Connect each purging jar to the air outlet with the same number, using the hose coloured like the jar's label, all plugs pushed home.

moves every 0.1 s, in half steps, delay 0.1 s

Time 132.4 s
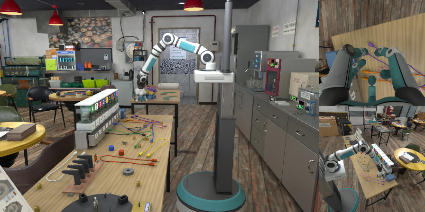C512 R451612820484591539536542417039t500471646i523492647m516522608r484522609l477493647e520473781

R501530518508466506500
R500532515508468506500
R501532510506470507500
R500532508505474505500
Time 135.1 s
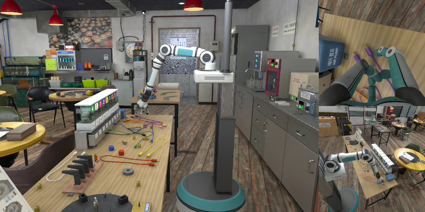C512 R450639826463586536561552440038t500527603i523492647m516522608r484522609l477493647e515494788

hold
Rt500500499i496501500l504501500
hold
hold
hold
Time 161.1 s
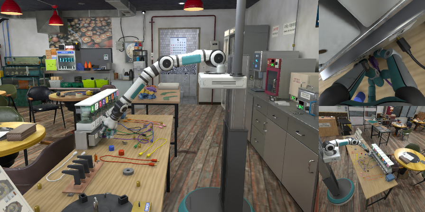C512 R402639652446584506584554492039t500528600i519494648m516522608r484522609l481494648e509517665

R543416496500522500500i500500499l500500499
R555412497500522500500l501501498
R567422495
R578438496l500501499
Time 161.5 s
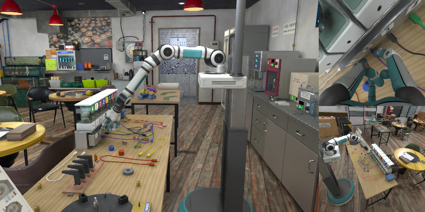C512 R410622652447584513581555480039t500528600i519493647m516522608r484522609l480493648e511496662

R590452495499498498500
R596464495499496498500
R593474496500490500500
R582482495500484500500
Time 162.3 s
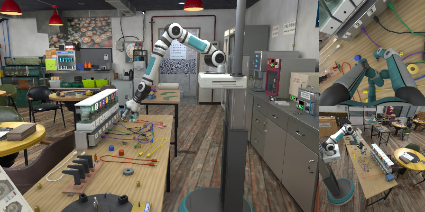C512 R443609649446584507583554491039t500528600i519493647m516522608r484522609l481494647e523466660

hold
hold
B501500500
R505498503 B507501500
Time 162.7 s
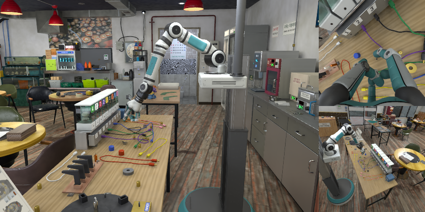C512 R444609649446584506584554492039t500528601i519493647m516522608r484522609l481494647e523465660

B517504500
B528506500
B534507500
B535507499
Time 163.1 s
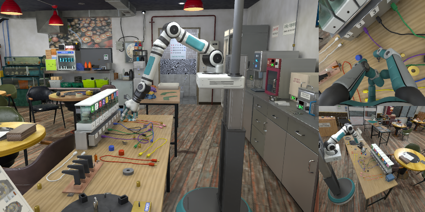C512 R438608648446584506583555492039t500528600i519493647m516522608r484522609l481494647e516466660

B529507499
B519505500
hold
R509494502
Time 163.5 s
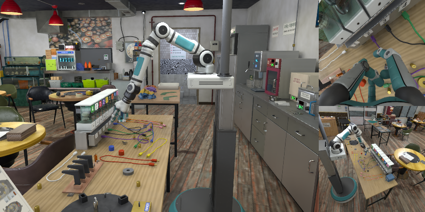C512 R423609647446584506584554492039t500528600i519493647m516522608r484522609l481494647e503465658

hold
hold
hold
hold
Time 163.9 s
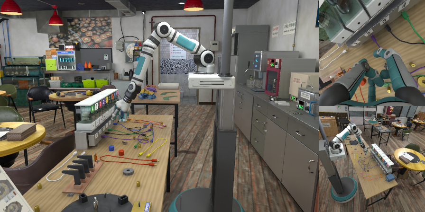C512 R425608647446584506583555492039t500528600i519493647m516522608r484522609l481494647e503465658

hold
hold
hold
hold
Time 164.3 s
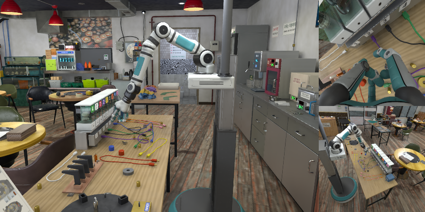C512 R424609647446584506584554492039t500528600i519493647m516522608r484522609l481494647e503465658

R504492530500514500500
R506488557500528500500
R506490559500534500500
R507494546499536498500
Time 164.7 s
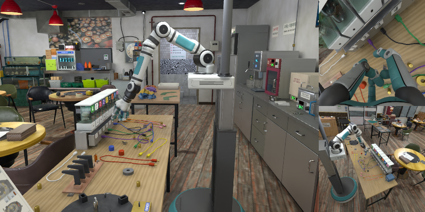C512 R425607653447584511582554483039t500528600i519493647m516522608r484522609l481494647e503464660

R504496536499538498500
R505498532500538500500
R504498530500538500500
R504496530500538500500
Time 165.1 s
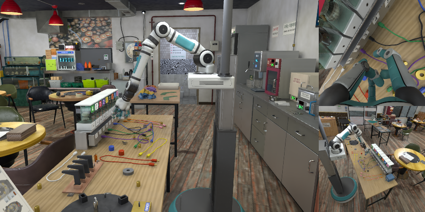C512 R426607662454584527573554458039t500528600i519493647m516522608r484522609l481494647e503465660

R504496530500538500500
R503496530500538500500
R503498530499538498500
R504498530499536498500
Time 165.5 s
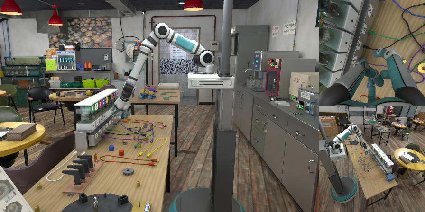C512 R426607669463585538558553439039t500528601i519493647m516522608r484522609l481494647e501467661

R505498532500536500500
R503496532500538500500
R503496530500538500500
R503498530500538500500
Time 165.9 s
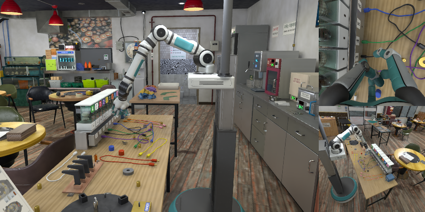C512 R427606676476585547539552424039t500528600i519493647m516522608r484522609l481494647e499470662

R503498530500538500500
R503498530498536501500
R503498530498536501500
R503496532498538501500
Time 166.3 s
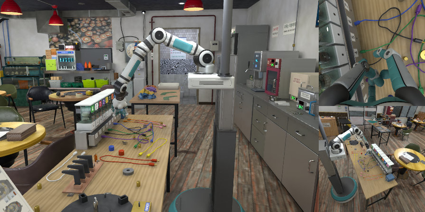C512 R427607681488585551519552417039t500528601i519493647m516522608r484522609l481494647e497473664

R503498532499538502500
R503498530500536506500
R503498530500536508500
R503498532498536507500
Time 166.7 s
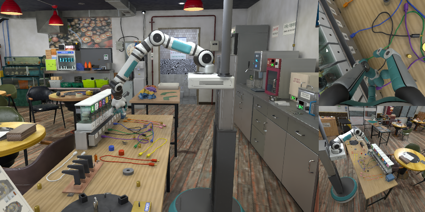C512 R428606688501586551493551414039t500528600i519493647m516522608r484522609l481494647e495477668

R505498532498536507500
R503496532498536509500
R503496532496536509500
R505498532496536509500
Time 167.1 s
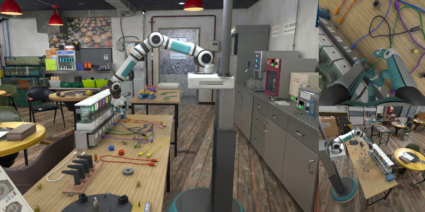C512 R428606695511587548464548420039t500528601i519493647m516522608r484522609l481494647e493479674

R505498532496536507500
R503498532496536507500
R503498532496536509500
R503498530496536509500
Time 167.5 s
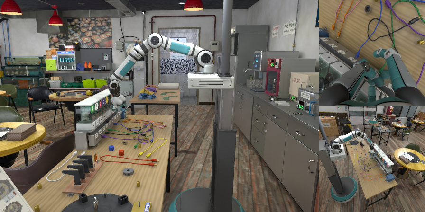C512 R429606701517589542443544431039t500528600i519493647m516522608r484522609l481494647e493480678

R505498532494536508500
R505498532495536510500
R505496532495536510500
R505496532495534510500
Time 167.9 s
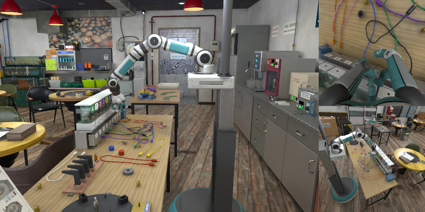C512 R429607708522592534423537448039t500528600i519493647m516522608r484522609l481494647e492481685

R506498534495534510500
R506498534493536510500
R505498532493536510500
R505498532493534510500
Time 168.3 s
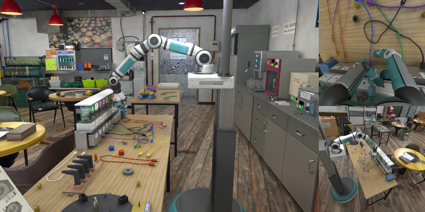C512 R430606715522595522408528473039t500528600i519493647m516522608r484522609l481494647e493480693

R505498532493534510500
R505498532493536510500
R505498532491536511500
R505498532491534511500
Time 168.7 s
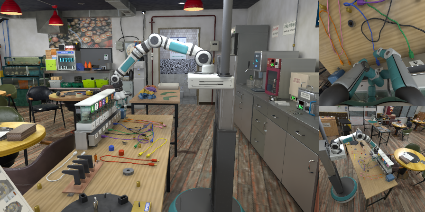C512 R431606720520597512402521494039t500528600i519493647m516522608r484522609l481494647e495479698

R505496532491534511500
R505498532491534511500
R507498531491534511500
R507500531491534511500
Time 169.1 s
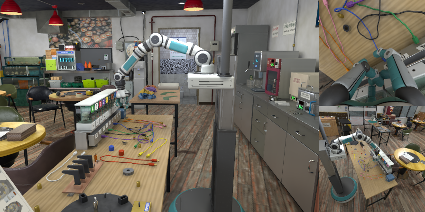C512 R431607728512599500403512522039t500528601i519493647m516522608r484522609l481494647e498477707

R505498532490534509500
R505498532490534507500
R505498532487534506500
R507500531487536504500
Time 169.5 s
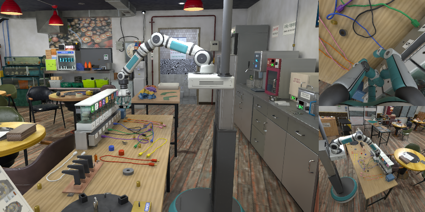C512 R432607734505599490411509546039t500528600i519493647m516522608r484522609l481494647e500477714

R505500532488536501500
R505498532487534499500
R504498530487534498500
R504500530487534498500
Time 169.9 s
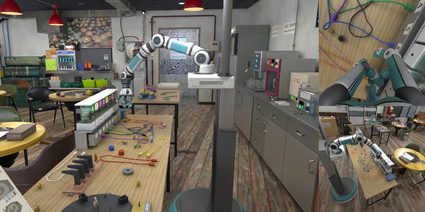C512 R432607741500598479427514567039t500528601i519493647m516522608r484522609l481494647e502479720

R506500529487534498500
R506500529487536499500
R505500532489536499500
R504500530489534497500
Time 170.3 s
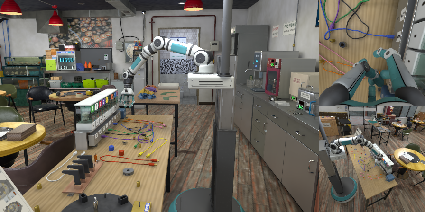C512 R433607747496596471445522580039t500528600i519493647m516522608r484522609l481494647e504482725

R506500529489534497500
R504500530489536497500
R504500528489536497500
R506500527491536496500
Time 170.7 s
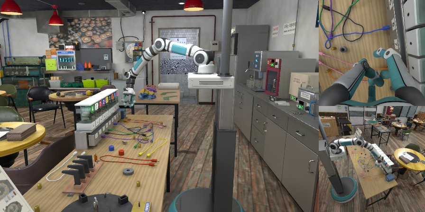C512 R433607754489593465469530590039t500528600i519493647m516522608r484522609l481494647e506485730

R506500529493536498500
R506500529493536498500
R506500527491536496500
R504500528491536496500
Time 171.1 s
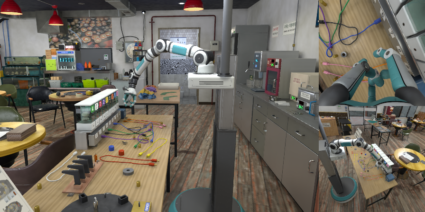C512 R434608760482591463495537593039t500528600i519493647m516522608r484522609l481494647e508487735

R506502527493536496500
R506502527493536496500
R506500527493536496500
R505500526494536495500
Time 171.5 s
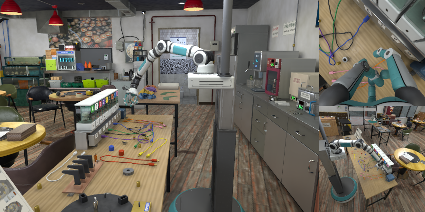C512 R434608767473589463525543587039t500528600i519493647m516522608r484522609l481494647e511488739

R505502526494536495500
R506502527494536495500
R506502527494536495500
R503502526496536495500
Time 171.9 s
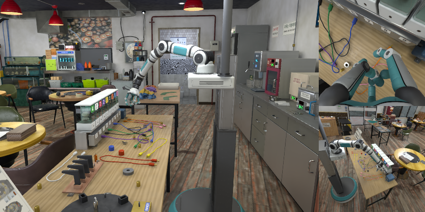C512 R435609774467589467549546574039t500528600i519493647m516522608r484522609l481494647e513488741

R503502526496536493500
R505502526496536493500
R505504526496538495500
R505502524496534495500
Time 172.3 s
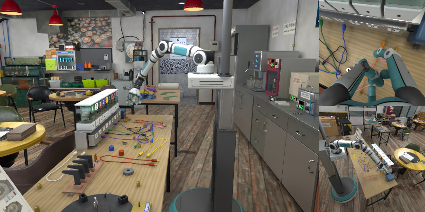C512 R435611780464589474570545556039t500528600i519493647m516522608r484522609l481494647e515489742

R502500514499520496500
hold
R501498498
hold
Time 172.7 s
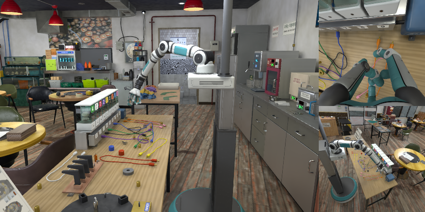C512 R435611783462590477578544546039t500528601i519493647m516522608r484522609l481494647e515489743

hold
hold
R501498496
R500498494
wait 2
